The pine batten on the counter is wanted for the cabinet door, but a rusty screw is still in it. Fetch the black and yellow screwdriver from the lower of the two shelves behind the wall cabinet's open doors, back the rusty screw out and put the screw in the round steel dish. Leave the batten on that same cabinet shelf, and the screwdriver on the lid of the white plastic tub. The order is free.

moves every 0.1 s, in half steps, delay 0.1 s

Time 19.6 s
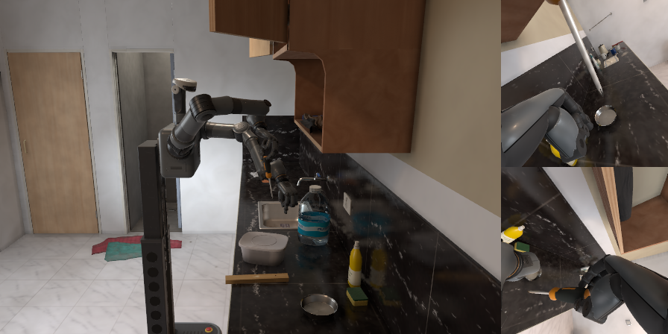C514 R519597663476587456574487434019t518528623i525565624m506563624r486543556e452537635 L541656662503597478453521586000t523456581i523453624m506456575r487460567e488582766

R553562489501512517500
R536542493500508511500
R517520496
hold
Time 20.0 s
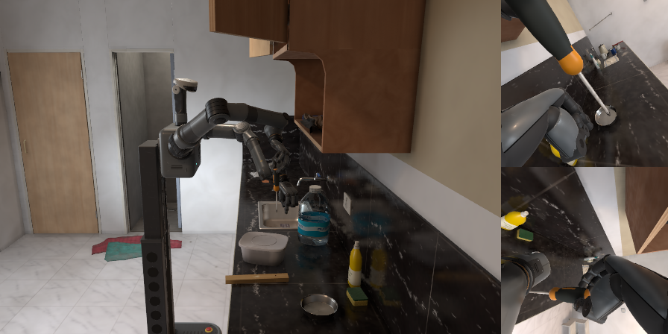C514 R530610660462583459569495427019t518528623i525565624m506563624r486543556e466542643 L541656662502597478453521586000t523456581i523453624m506456575r487460567e488582766

hold
hold
hold
hold
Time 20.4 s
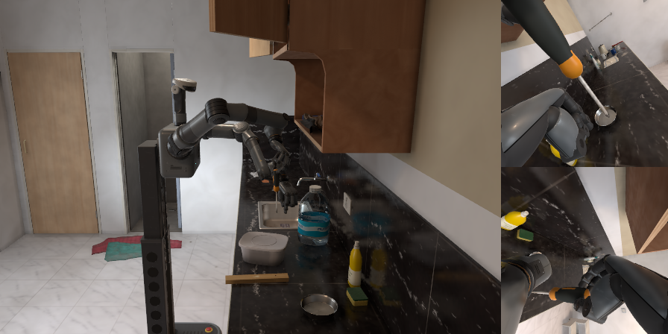C514 R529610660463583459569495428019t518528623i525565624m506563624r486543556e466542643 L541656662503597478453521586000t523456581i523453624m506456575r487460567e488582766

hold
L501500501
hold
hold
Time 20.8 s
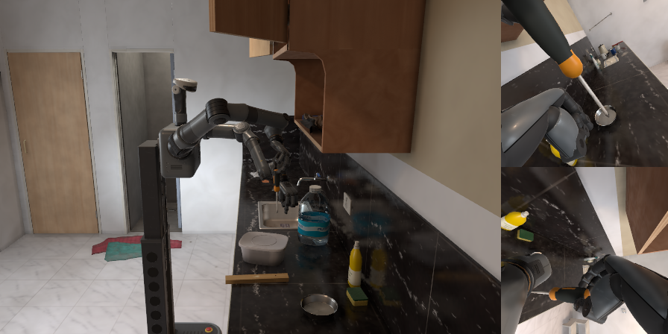C514 R529610660463583459569495428019t518528623i525565624m506563624r486543556e466542643 L541656662502597478453521586000t523456581i523453624m506456575r487460567e488582766

Rt505541480m500478489
hold
R500502500 L500502500
R500508500e500508500 L500508500e500508500
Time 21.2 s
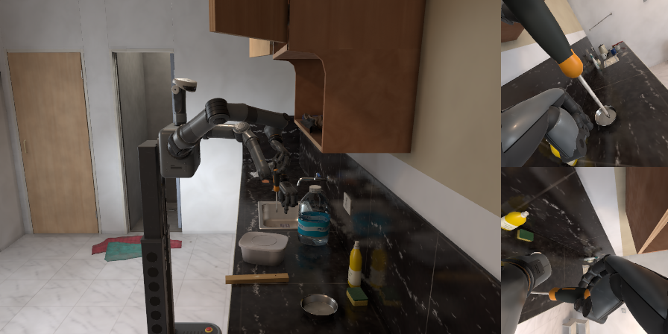C514 R529610660463583459569495428019t517528623i525565624m506564624r486543556e466542643 L541656662502597478453521586000t523456581i523453624m506456575r487460567e488582766

R500516500e500516500 L499516501e500516500
R499522501e500524500 L499524501e500524500
R499528501e500532500 L500530500e500530500
R500538500e500538500 L500538500e500538500
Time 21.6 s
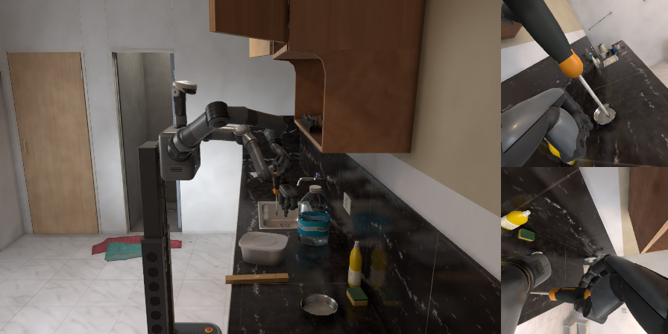C514 R529614661463583459569495428019t517528623i525565624m506564624r486543556e466545643 L541660662502597478453521586000t523456581i523453624m506456575r487460567e488585766

R500546500e501542501 L500544500e499544499
R500550500e503544500 L500550500e500548497
R500546500e501542501 L500546500e499546499
R500540500e500542500 L500542500e500542500
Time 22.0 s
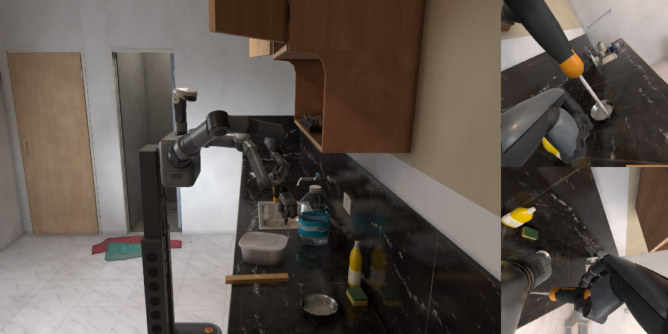C514 R529625660463583459569495428019t517528623i525565624m506564624r486543556e466554643 L541671662502597478453521586000t523456581i523453624m506456575r487460567e488595766

R499538501e500542500 L497540500e500540500
R499540501e500540500 L497540500e500540500
R499540501e500540500 L500540500e500542500
R500538500e500540500 L500538500e500540500
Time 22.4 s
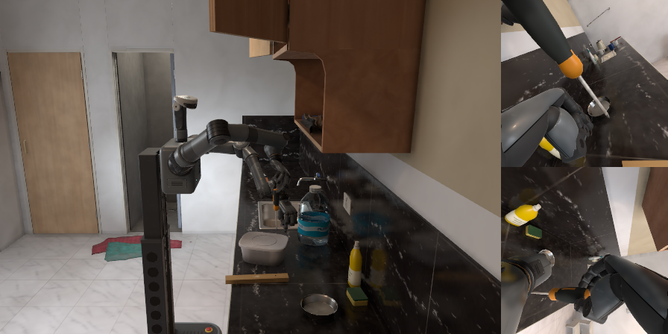C514 R529634661463583459569495428019t517528623i525565624m506564624r486543556e466563643 L541680662503597478453521586000t523456581i523453624m506456575r487460567e488604766

R500540500e500540500 L500540500e500540500
R500538500e500540500 L500540500e500540500
R499536501e500540500 L499538501e500540500
R500536500e500538500 L499536501e500538500
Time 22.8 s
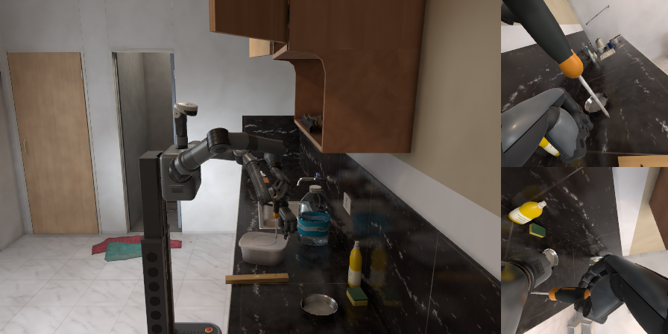C514 R529642660463583459569495428019t517528623i525565624m506564624r486543556e466572643 L541689662502597478453521586000t523456581i523453624m506456575r487460567e488613766

R500536500e500538500 L500536500e500538500
R499538501e500538500 L500538500e500538500
R499538501e500538500 L500538500e500538500
R500536500e500538500 L499536501e500538500
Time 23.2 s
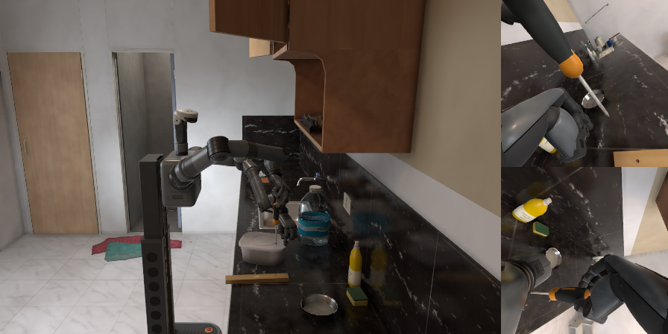C514 R529651661463583459569495428019t517528623i525565624m506564624r486543556e466581643 L541697662502597478453521586000t523456581i523453624m506456575r487460567e488621766

R500536500e499538501 L499536501e500538500
R500538500e499540501 L500540500e500540500
R499542501e500542500 L500542500e500544500
R499542501e500542500 L500542500e500542500
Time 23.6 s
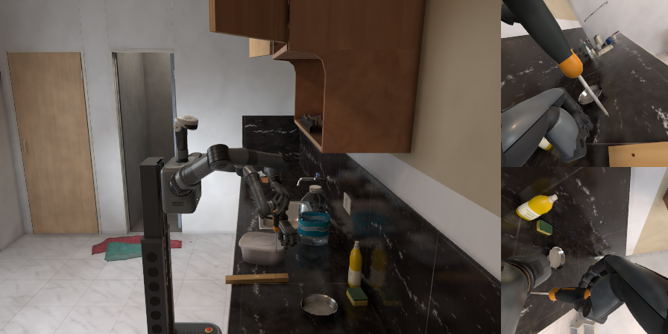C514 R529661661463583459569495428019t517528623i525565624m506564624r486543556e466592643 L541707662502597478453521586000t523456581i523453624m506456575r487460567e488632766

R500542500e500542500 L500542500e500542500
R500542500e500542500 L497542500e500542500
R500540500e500542500 L497540500e500542500
R499540501e500542500 L500540500e500542500
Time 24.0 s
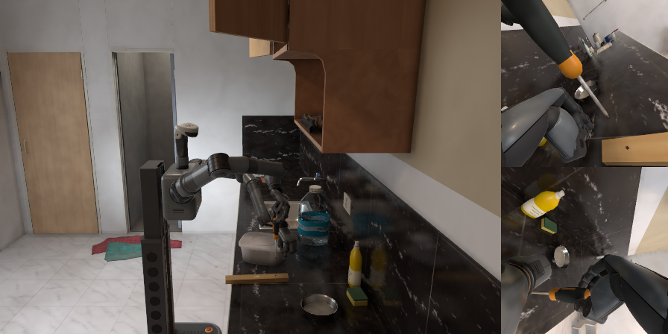C514 R529669660463583459569495428019t517528623i525565624m506564624r486543556e466599643 L541715662502597478453521586000t523456581i523453624m506456575r487460567e488639766

R499540501e500542500 L501542501e500542500
R499540499e499542499 L500542500e500542500
R500542500e500542500 L500542500e500542500
R500540500e500540500 L500538500e500540500
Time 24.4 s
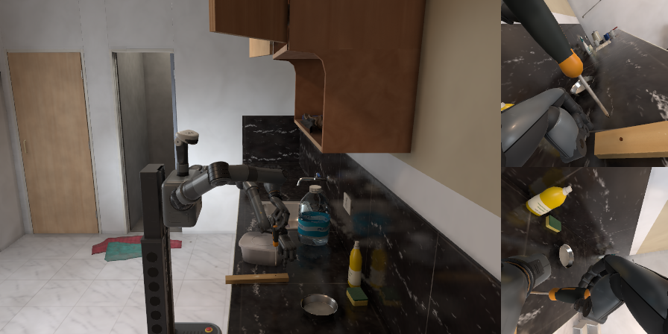C514 R529678660463583459569495428019t517528623i525565624m506564624r486543556e466608643 L541724662502597478453521586000t523456581i523453624m506456575r487460567e488649766

R499534501e499538499 L499534501e500536500
R499524501e496534499 L499526501e500530503
R500516500e497524500 L499518501e501522501
R500508500 L500508500e499508501
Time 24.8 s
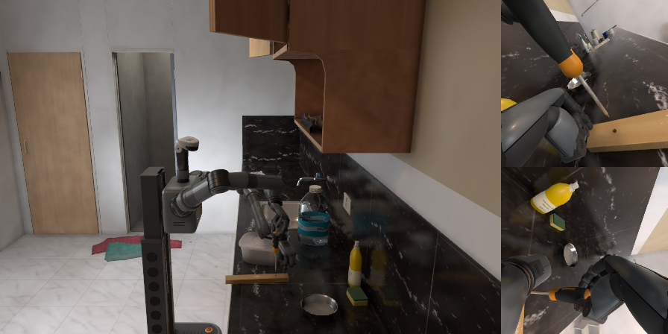C514 R529685660463583459569495428019t517528623i525565624m506564624r486543556e466617643 L541732662502597478453521586000t523456581i523453624m506456575r487460567e488657767

hold
hold
hold
hold
R504508501504500504500 L500508503
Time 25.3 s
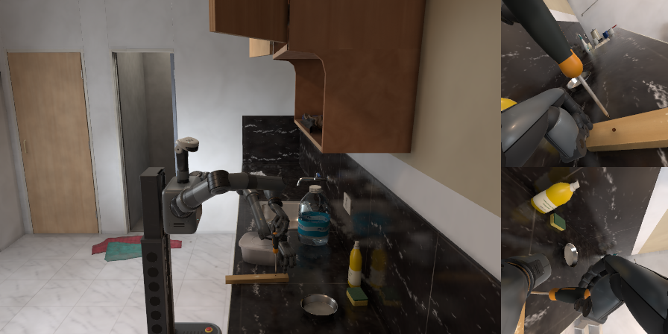C514 R529685661463583459569495428019t517528623i525565624m506564624r486543556e466617643 L541732662502597478453521586000t523456581i523453624m506456575r487460567e488658766

R507516504509502505500 L503516506499500501500
R507520504507502504500 L504518504
R506516503 L501514501
R501510501 L499512501
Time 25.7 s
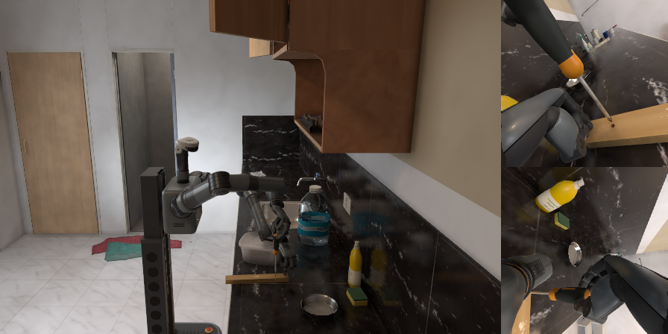C514 R531689661460584463568500427019t517528623i525565624m506564624r486543556e468619643 L542735663502597477453521586000t523456581i523453624m506456575r487460567e488660767

R499502501501500499500 L499512501
hold
hold
hold
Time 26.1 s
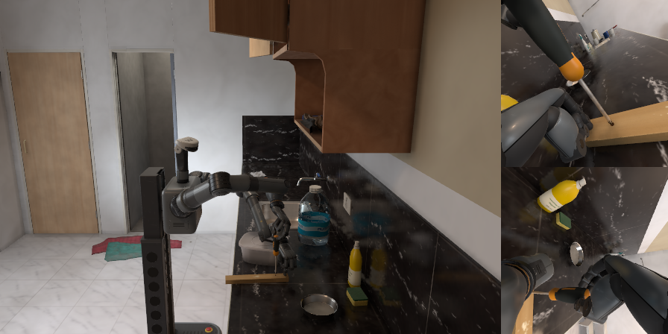C514 R530689661461584463568500427019t517528623i525565624m506564624r486543556e468619643 L542735663502597477453522586000t523456581i524452624m506456575r487460567e488661767

hold
R501500499
hold
R503500497
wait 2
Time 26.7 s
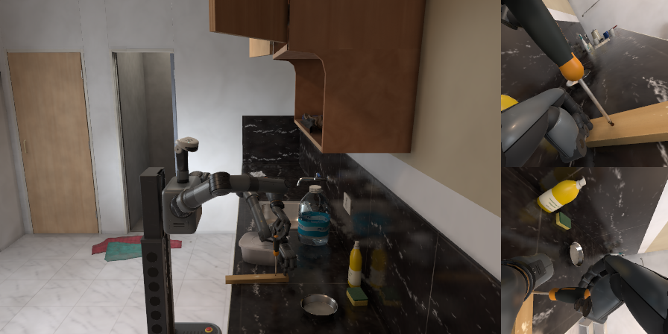C514 R530689661461584463568500427019t517528623i525565624m506564624r486543556e468619643 L542735663502597476453522586000t523456581i523453624m506456575r487460567e488661767

R501502499
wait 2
R501500499
R501500496
R501502496
R501504499
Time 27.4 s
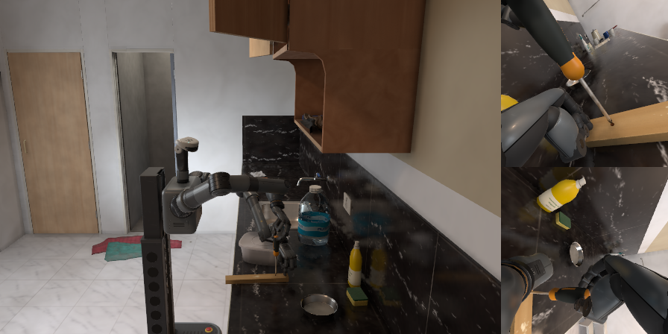C514 R530690661461584463568500427019t517528623i525565624m506564624r486543556e467619643 L542735663502597476453522586000t523456581i523453624m506456575r487460567e488661767

R501506501
R501508501
hold
hold
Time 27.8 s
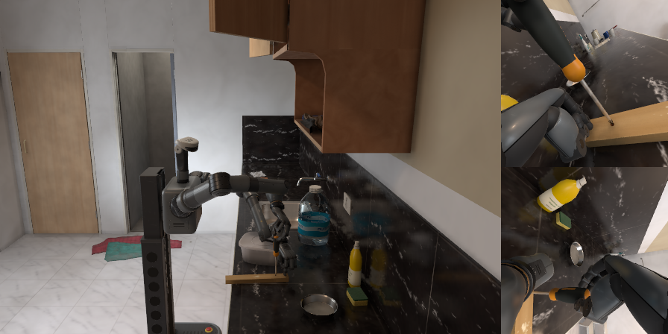C514 R530690661461584463568500427019t517528623i525565624m506564624r486543556e468620643 L542735663502597476453522586000t523456581i524453624m506456575r487460567e488661767

hold
R503500497 Li500501499
R503498497
R501498499 Li500503499
R501498501 L499514501i500502499
R501500501 Li500502499
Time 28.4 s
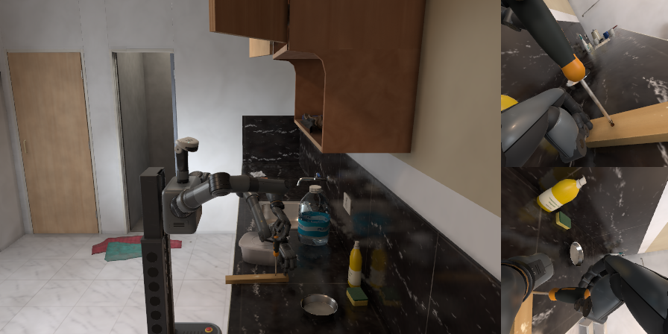C514 R530690660460584463568500427019t517528623i525565624m506564625r486543556e467619643 L542735662502597476453522586000t523456581i523453623m506456575r487460567e488661766

R503502500 Li500501499
R503506500 Li500500499
R501508499 Li500499500
Li500499500
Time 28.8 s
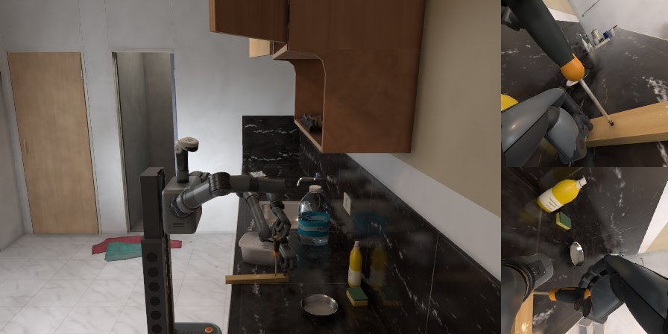C514 R531690661461584463568500427019t517528623i525565624m506564625r486543556e468620643 L542735663502597476453522586000t523457581i523454623m506456575r487460567e488661766

hold
Li500499500
hold
hold
R501502499
R501498499 Li500498500
R503498497
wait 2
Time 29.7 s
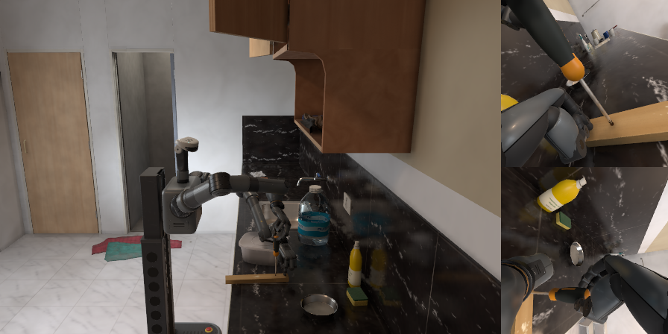C514 R530690661461584463568500427019t517528623i525565624m506564625r486543556e468620643 L542735663502597476453522586000t523457581i523453624m506456575r487460567e488661767

R501502499
R501506499
R501508499
Li500497501
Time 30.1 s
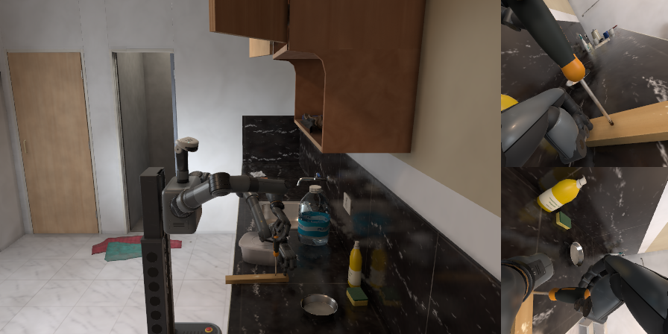C514 R530690661461584463568500427019t517528623i525565624m506564625r486543556e468620643 L542735663502597477453522586000t523457581i523453624m506456575r487460567e488661766

R503504500
hold
Li500498501
R503504497501504501500
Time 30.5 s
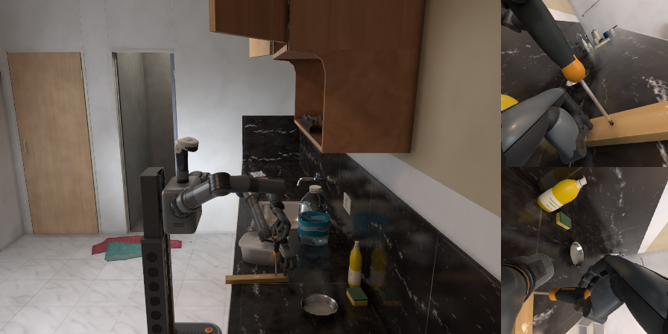C514 R531690661461584463568500427019t517528623i525565624m506564625r486543556e468620643 L542735663502597476453522586000t523456581i523453624m506456575r487460567e488661766

R503506497500520503500 Li500499500
R504506496499542501500
R507506493500568500500 Li500501500
R507506490501586501500e540524542
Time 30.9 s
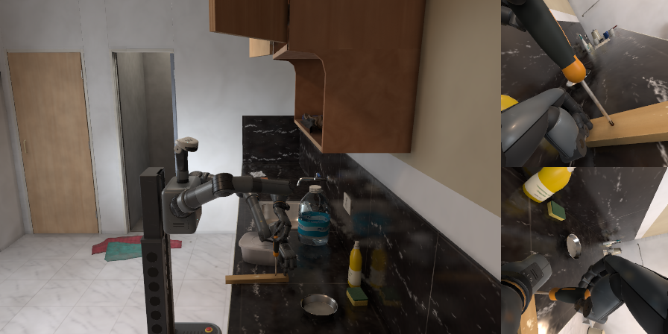C514 R530691661453584473550500414019t516528623i525564624m506564624r486543556e471621645 L542735663502597476453522586000t523456581i524452624m506456575r487460567e488661766

R505506488500596503500e539524546
R504506490500594503500e532512551
R502506491501578501500e522498550
R503506494500558500500t510542480e513496539
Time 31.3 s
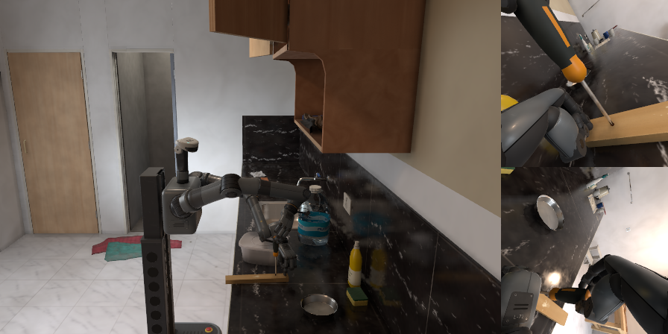C514 R531691660446584508486500401020t514527623i525563623m506563624r486543556e478625655 L542735663502597476453522586000t523456581i523453624m506456575r487460567e488661767

R503512497500532500500
R504518498503508500500
R503518500503482500500
R503518503500458500500t508543479i498481493m500479490
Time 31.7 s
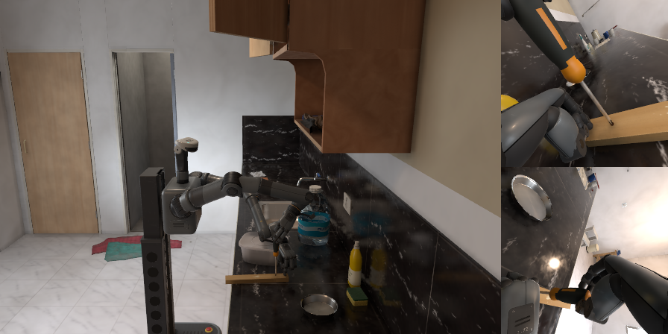C514 R531691659448584517470500405020t514527623i525562623m506563624r486543556e480625660 L542735663502597476453522586000t523456581i524452624m506456575r487460567e488661767

R502520507500432500500e480472492
R500518508503412500500e469468474
R500518508503402500500e458462466
R497518506503398500500e453470451 Li500502499
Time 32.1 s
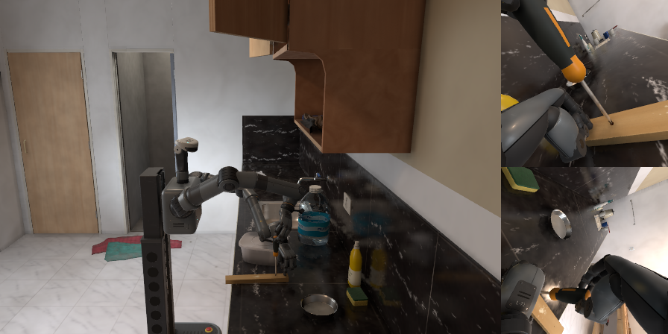C514 R531691660447584487523500403020t515527623i525563624m506563624r486543556e476618658 L542735663502597476453522586000t523456581i524452624m506456575r487460567e488661767

R495520506503398500500e446486429
R494520503503398500500e440498418 Li500503499
R494520500501396501500e431514407 Li500506498
R493518499500400500500e421524403
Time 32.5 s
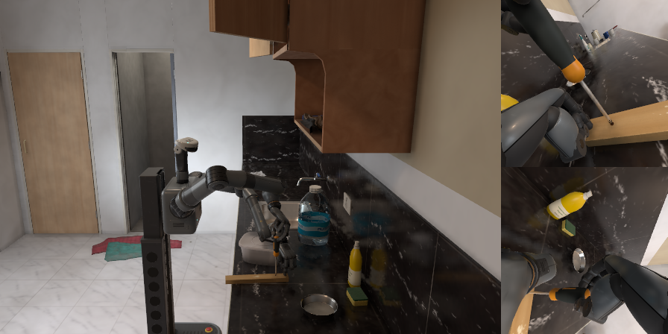C514 R530691661470584455583500444019t517529623i525565625m506564625r486543556e464614646 L542735663502597476453522586000t523456581i524452624m506456575r487460567e488661767

R491518498501418499500e426526421 Li500503499
R494518497501442501500
R498512496502478504500 Li500503499
R504506496503506503500
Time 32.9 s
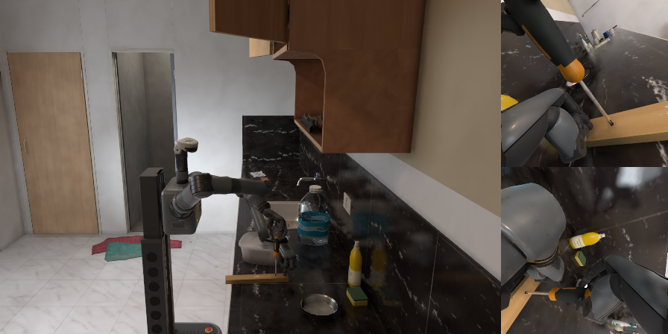C514 R529691661496584446600500492019t518529622i525565625m506564625r486543556e450618630 L541735663502597477453522586000t523456581i523453624m506456575r487460567e488661767

R506504497501510501500
L500512500
hold
Li500502499
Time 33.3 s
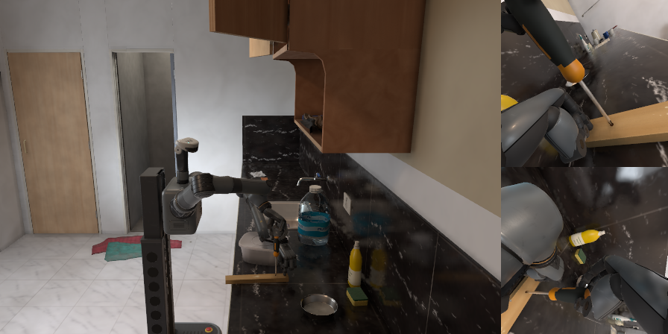C514 R530690661492584447599500486019t518529622i525565625m506564625r486543556e450618631 L541735662502597477453522586000t523456581i523453624m506456575r487460567e488661767

R504504498500502500500
R506504500500522500500
R507504498501546501500 Li500501500
R511504497500574503500 Li500499500
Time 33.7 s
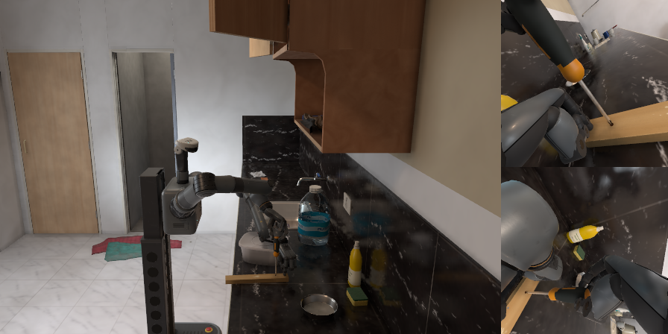C514 R530690661483585449595500469019t517529622i525565625m506564625r486543556e455616635 L541735662502597477453522586000t523457581i523454623m506456575r487460567e488661767

R513504495500596503500 Li500500499
R511504494499604501500e577514573 Li500501500
R507504493499606501500e568526562 Li500498501
R505504491500608503500e560540547 Li500502500
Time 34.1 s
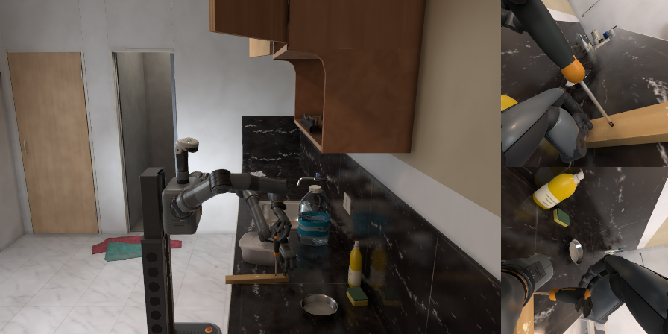C514 R531690660453584474548500412019t516529623i525564624m506564625r486543556e471619649 L541735662502597476453522586000t523456581i523453624m506456575r487460567e488661767

R505504488500604503500e549548532
R504506490501586501500e532530530
R501506493501562501500e520508532
R503512497501534501500t509542479i498480492
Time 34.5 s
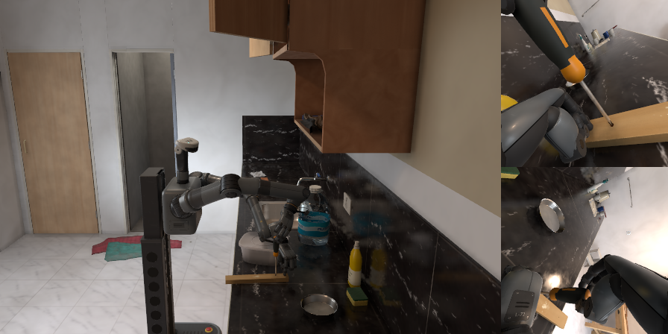C514 R531691660446584507487499401019t515528623i525564624m506564625r486543556e479625656 L541735662502597477453522586000t523456581i523454624m506456575r487460567e488661767

R503518500503508500500
R501518501503478500500 Li500501499
R501518501503450500500e483470501
R500518506503420500500t508543479
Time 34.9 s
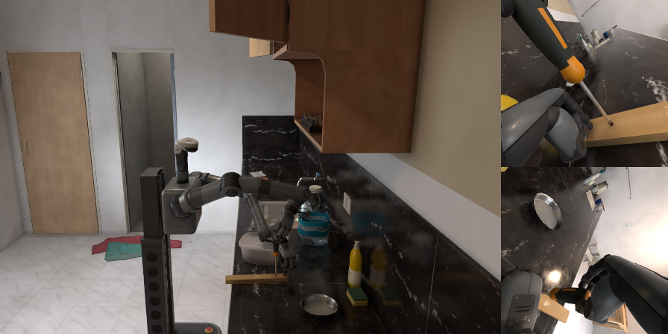C514 R531691660446584503494500400019t515528623i525563624m506564624r486543556e479624657 L541735663502597477453522586000t523456581i524452624m506456575r487460567e488661767

R498518509503396500500 Li500499500
R496518507503384500500e442464444 Li500497501
R493520505503382500500e433488414 Li500503499
R492518500503380500500e421502400 Li500505498
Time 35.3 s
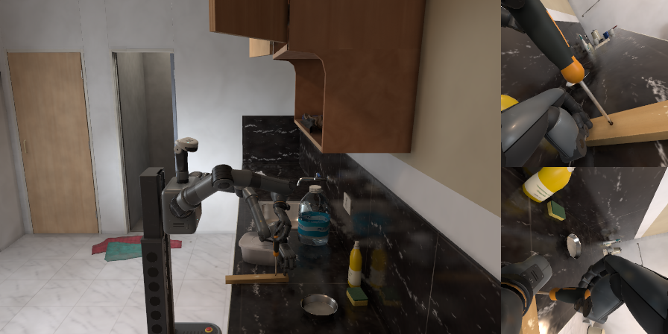C514 R530691661462584461572500430019t517528623i525565624m506564624r486543556e466614647 L541735663502597476453522586000t523456581i524450624m506456575r487460567e488661767

R490518499503378500500e405516394 L503514497
R489520498501380501500e392544384 Li500506498
R488518495500384500500 Li500501500
R491518495501404499500 Li499507497
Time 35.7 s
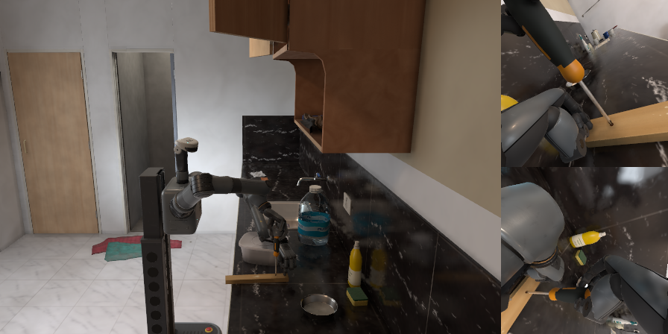C514 R530691661499584446600501499019t518529622i525565624m506564625r486543556e450618630 L541735663502597476453522586000t523456581i524452624m506456575r487460567e488661767

R494516495503432500500 Li500506497
R501510496501470501500
R504504498500504503500 Li500505498
R506502503 L500512503
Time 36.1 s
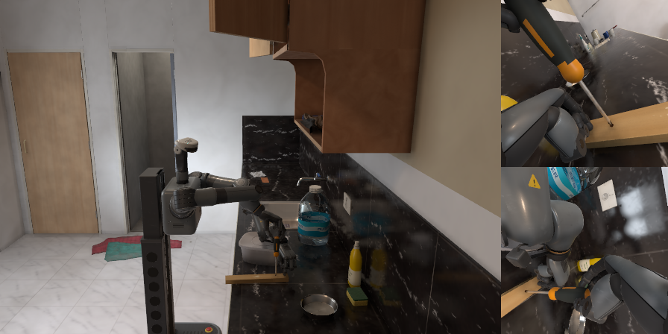C514 R529690661517584449595500532019t518529622i525566625m506564625r486543556e435627619 L541735662502597476453522586000t523456581i523455623m506456575r487460567e488661767

R504502501500502500500 Li500505498
Li499508496
Li499509496
R501502501500502500500 L500512503i499508496
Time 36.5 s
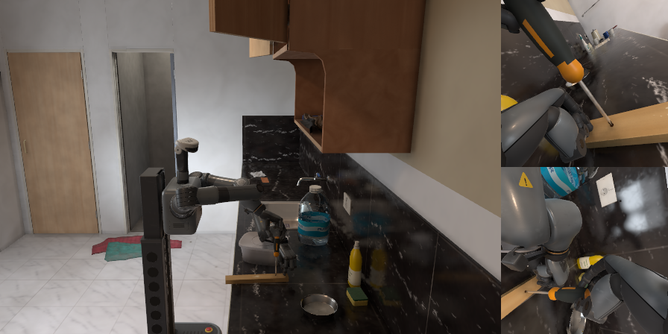C514 R529690661516584449595500531019t518529622i525566625m506564625r486543556e436627619 L541735662502597477453522586000t523456581i523457622m506456575r487460567e488661767

R504504504500522500500 Li499508496
R509504502500546500500
R511504502500576503500e588448567
R513504501500600503500e607448590 Li500505497
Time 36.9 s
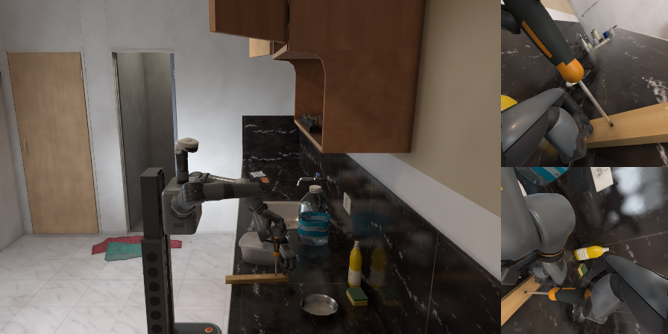C514 R530690661503585447600500507019t517529622i525565624m506565625r486543556e442623623 L541735662502597477453522586000t523456581i523459621m506456575r487460567e488661766

R513504501499608501500e606470597
R511504500499610501500e596496588
R508504494500610503500e584514577
R508504491500612503500
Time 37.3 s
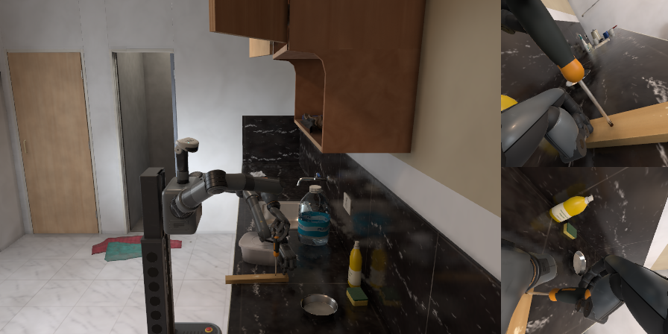C514 R531690660460585465567500425019t515529623i525564624m506564625r486543556e467617645 L541735662502597477453522586000t523456581i523461620m506456575r487460567e488661766

R507504490500612503500
R505504491500608503500
R502504491500586503500t509542479m500477488e535528535
R500506494500562503500e520504537
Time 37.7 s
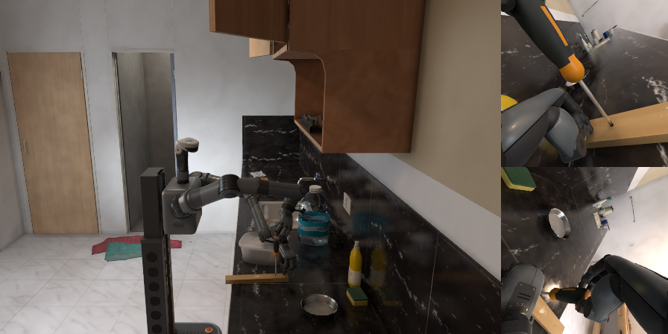C514 R531690659446584501497500400019t515528623i525564624m506564625r486543556e478625654 L542735662502597477453522586000t523456581i523461619m506456575r487460567e488661766

R501512499501536501500
R503518500503510500500
R501518501501478499500e494486503
R500518503501450499500t508543478m500478489
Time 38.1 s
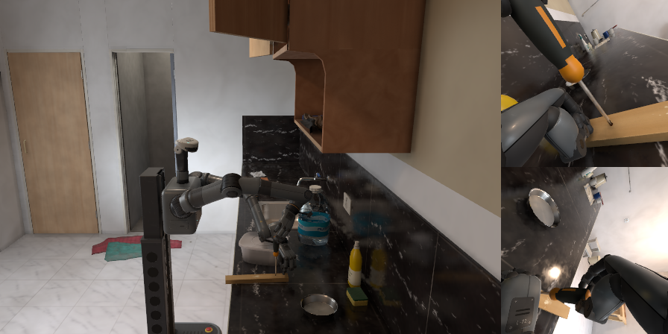C514 R531691660446584508485500401019t514528623i525563624m506564624r486543556e480625657 L541735663502597477453522586000t523456581i523461619m506456575r487460567e488661766

R499518507503420500500
R498518509503398500500
R495518509501386501500e443464447 Li500503498
R492518506501382501500e434488418
